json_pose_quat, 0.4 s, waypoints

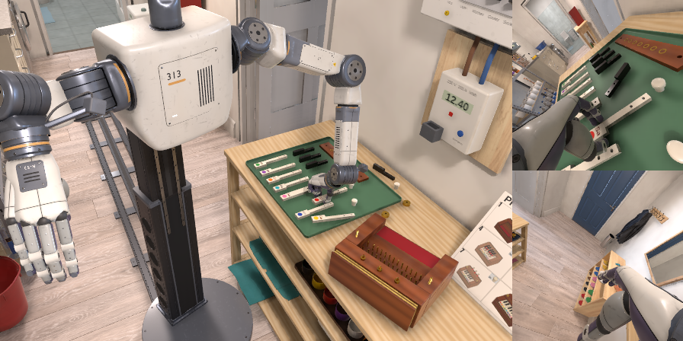R 390 -411 577, 0 0 -100, 94 -34 0, 96, tips 15 -12 123, 21 106 124, 4 106 125, -13 107 122, -28 104 102. L 192 471 19, -2 1 -100, 97 -23 -2, 31, tips 15 -24 124, 23 -69 126, 6 -70 125, -10 -41 66, -21 -39 59. Base. Camera 907 -490 1056, -59 52 -61, 66 75 0
{"right": {"position": [0.390, -0.411, 0.577], "rotation": [0.000, -0.819, -0.574, 0.000], "gripper": 0.096, "thumb": [0.015, -0.012, 0.123], "index": [0.021, 0.106, 0.124], "middle": [0.004, 0.106, 0.125], "ring": [-0.013, 0.107, 0.122], "little": [-0.028, 0.104, 0.102]}, "left": {"position": [0.192, 0.471, 0.019], "rotation": [0.010, -0.783, -0.621, 0.007], "gripper": 0.031, "thumb": [0.015, -0.024, 0.124], "index": [0.023, -0.069, 0.126], "middle": [0.006, -0.070, 0.125], "ring": [-0.010, -0.041, 0.066], "little": [-0.021, -0.039, 0.059]}, "base": [0.000, 0.000, 0.000]}

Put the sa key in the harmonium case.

{"right": {"position": [0.390, -0.410, 0.577]}, "left": {"gripper": 0.016, "thumb": [0.015, -0.031, 0.124], "index": [0.024, -0.059, 0.126], "middle": [0.006, -0.061, 0.125]}}
